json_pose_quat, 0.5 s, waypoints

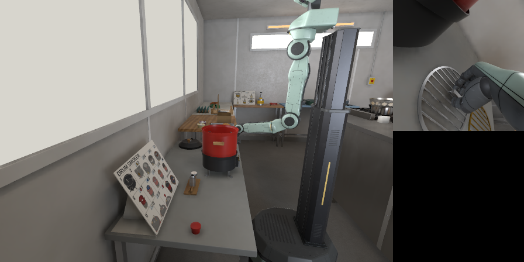R 509 -177 29, 2 -34 -94, 100 6 0, 14, tips 20 40 148, 31 73 150, 8 73 150, -13 48 80. Base. Camera 406 1312 597, 20 -95 -25, -98 -20 0
{"arm": {"position": [0.509, -0.177, 0.029], "rotation": [0.125, 0.674, 0.719, -0.120], "gripper": 0.014, "thumb": [0.020, 0.040, 0.148], "index": [0.031, 0.073, 0.150], "middle": [0.008, 0.073, 0.150], "ring": [-0.013, 0.048, 0.080]}, "base": [0.000, 0.000, 0.000]}

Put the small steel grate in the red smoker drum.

{"arm": {"gripper": 0.000, "thumb": [0.022, 0.061, 0.141], "index": [0.029, 0.063, 0.146], "middle": [0.008, 0.061, 0.145], "ring": [-0.013, 0.048, 0.076]}, "base": [0.000, 0.000, -0.001]}
